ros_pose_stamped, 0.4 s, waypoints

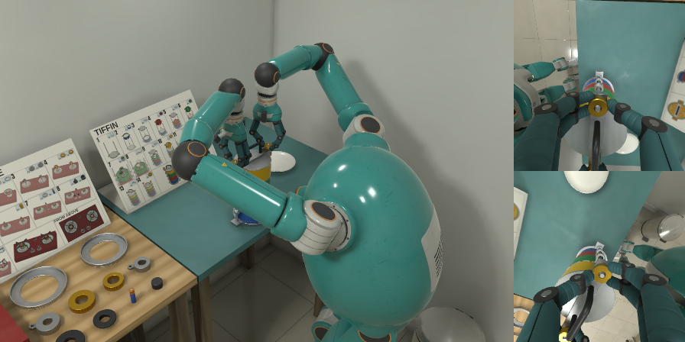R 342 -146 1105, -1 -2 -100, -99 -16 2, 16, tips 0 -15 144, 12 19 146, -12 17 146. L 393 -14 1099, -1 0 -100, 94 -35 -1, 17, tips 0 18 144, 12 -16 145, -12 -18 146. Base. Camera -191 1120 1945, 34 -75 -57, -91 -41 0
right_pose: {position: {x: 0.3425, y: -0.1455, z: 1.1051}, orientation: {x: 0.761, y: -0.648, z: 0.000, w: 0.010}}
right_gripper: {position: 0.0160}
right_thumb: {thumb_x: 0.0000, thumb_y: -0.0152, thumb_z: 0.1443}
right_index: {index_x: 0.0115, index_y: 0.0190, index_z: 0.1458}
right_middle: {middle_x: -0.0115, middle_y: 0.0167, middle_z: 0.1457}
left_pose: {position: {x: 0.3925, y: -0.0144, z: 1.0989}, orientation: {x: -0.821, y: -0.571, z: 0.005, w: 0.002}}
left_gripper: {position: 0.0175}
left_thumb: {thumb_x: 0.0000, thumb_y: 0.0176, thumb_z: 0.1445}
left_index: {index_x: 0.0115, index_y: -0.0159, index_z: 0.1452}
left_middle: {middle_x: -0.0115, middle_y: -0.0180, middle_z: 0.1461}
base: {forward: 0.0000, left: 0.0000, turn_left: 0.000}

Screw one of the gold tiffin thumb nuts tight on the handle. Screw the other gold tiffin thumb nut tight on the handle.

right_pose: {position: {x: 0.3426, y: -0.1456, z: 1.1051}, orientation: {x: 0.761, y: -0.649, z: 0.001, w: 0.009}}
right_gripper: {position: 0.0013}
right_thumb: {thumb_x: 0.0000, thumb_y: 0.0135, thumb_z: 0.1280}
right_index: {index_x: 0.0115, index_y: -0.0070, index_z: 0.1339}
right_middle: {middle_x: -0.0115, middle_y: -0.0067, middle_z: 0.1354}
left_pose: {position: {x: 0.3925, y: -0.0143, z: 1.1000}, orientation: {x: -0.888, y: -0.460, z: 0.005, w: 0.003}}
left_gripper: {position: 0.0025}
left_thumb: {thumb_x: 0.0000, thumb_y: -0.0034, thumb_z: 0.1344}
left_index: {index_x: 0.0115, index_y: -0.0031, index_z: 0.1402}
left_middle: {middle_x: -0.0115, middle_y: -0.0011, middle_z: 0.1391}
base: {forward: 0.0000, left: -0.0001, turn_left: 0.000}
